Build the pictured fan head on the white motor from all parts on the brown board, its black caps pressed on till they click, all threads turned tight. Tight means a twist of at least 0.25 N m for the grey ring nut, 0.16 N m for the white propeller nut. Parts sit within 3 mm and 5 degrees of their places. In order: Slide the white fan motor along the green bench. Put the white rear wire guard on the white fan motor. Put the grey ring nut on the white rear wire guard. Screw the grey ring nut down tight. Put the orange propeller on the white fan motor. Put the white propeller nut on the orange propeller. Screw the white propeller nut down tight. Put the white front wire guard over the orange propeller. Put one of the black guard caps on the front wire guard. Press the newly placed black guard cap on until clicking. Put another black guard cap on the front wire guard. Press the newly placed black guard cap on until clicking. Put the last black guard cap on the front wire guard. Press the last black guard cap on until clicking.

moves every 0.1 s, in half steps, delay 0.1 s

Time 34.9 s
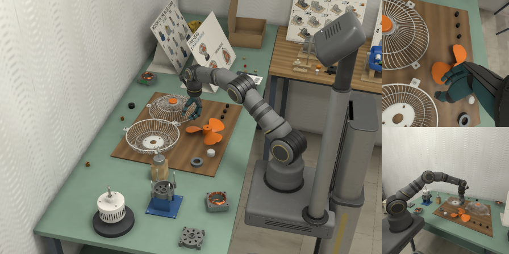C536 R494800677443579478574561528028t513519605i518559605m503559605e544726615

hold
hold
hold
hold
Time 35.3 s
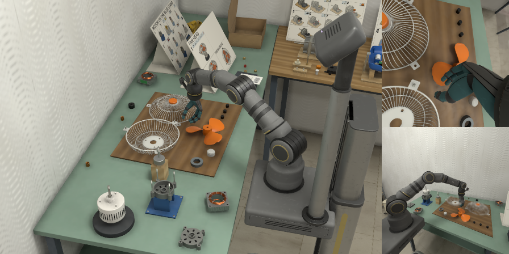C536 R494802677443579478574561529028t513519605i518559605m503559605e544726615

hold
R487512494
R474528486
R463540481
R461544480
R463540483
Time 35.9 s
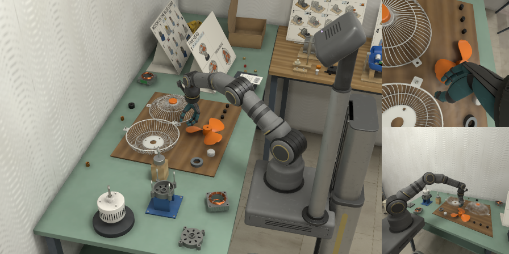C536 R490806675443579478574561529028t513519605i518559605m503559605e541730614

R468538487t500503500i500498500m500498500
R472536490t500506500i500495500m500495500
R474534490
R483524492t500505500i500495500m500495500
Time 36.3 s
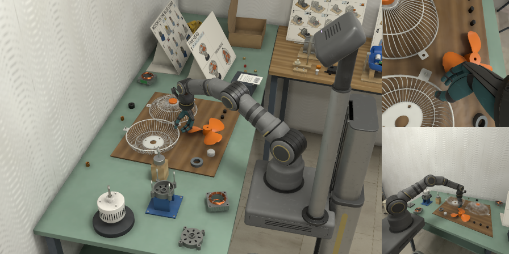C536 R484813673443579478574561529021t513523605i518556605m503556605e538735615

Rt500501500i500499500m501500500
Rt500505498i500496499m500499499
Rt501508498i500495499m500498500
Rt501510497i500494498m500496499
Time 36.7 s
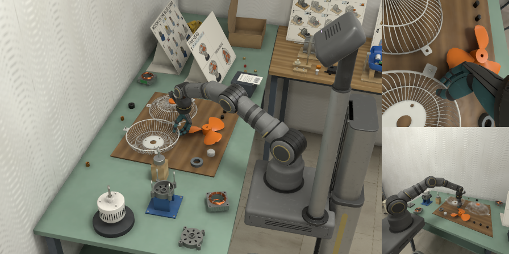C536 R483815672443579478574561529013t513528604i518552605m504553604e537736615

Ri500495499
Rt500505498
Rt500504499m500499500
Ri500497499
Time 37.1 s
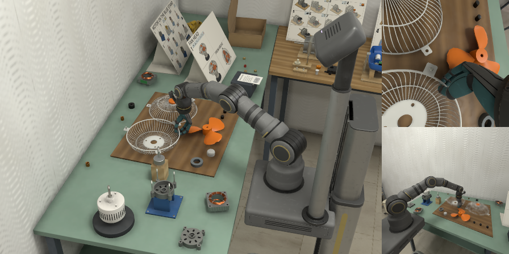C536 R483815672443579478574561529003t514534602i518548604m504550604e537736615

Rt500504499m500499500
Ri499496499
Rt500505499m500499500
hold
Rm500499500
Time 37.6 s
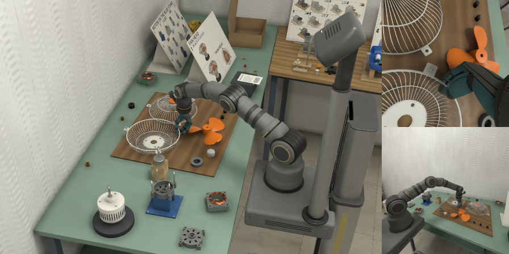C536 R483815672443579478574561529002t513534603i517548604m504549604e537736615

Rt501506498i500495498m500498500
hold
hold
R498500500
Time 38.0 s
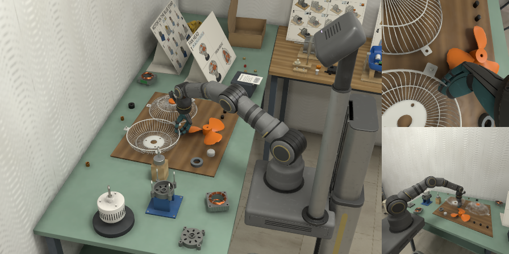C536 R483815672443580478574561529001t513534603i517547604m504549605e537736615

hold
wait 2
R500494500
R500484500
R500466500
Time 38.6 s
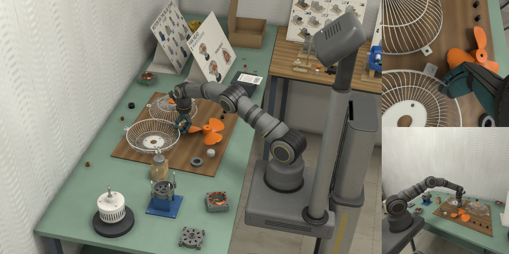C536 R483815672443580478574561529001t513534603i517547604m504549605e537736615

R500448500
R498426498
R497412494
R494398487498498502500
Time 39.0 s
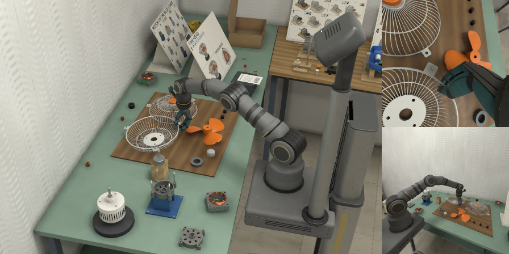C536 R482806672444580478574561529003t514534603i517548604m504549605e539731613

R491396477498494502500
R484396462500490500500
R476402449500486500500
R470406434500484500500
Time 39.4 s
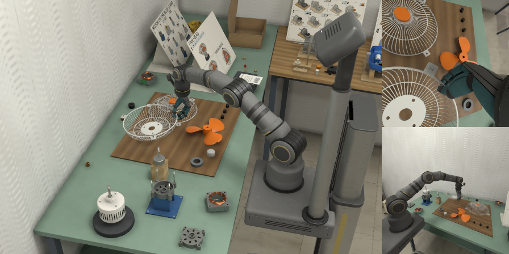C536 R481788667444580476573561532002t514534603i517548604m504549605e541724609

R467412424498482500500
R466418420498480500500
R466426422498480500500
R470436432498484500500
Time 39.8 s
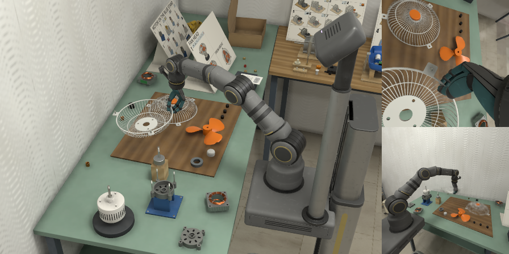C536 R475773654447580470569561539002t514534603i517548604m504549605e541719602

R475448443498486500500
R482464460
R488476475500494502500
hold
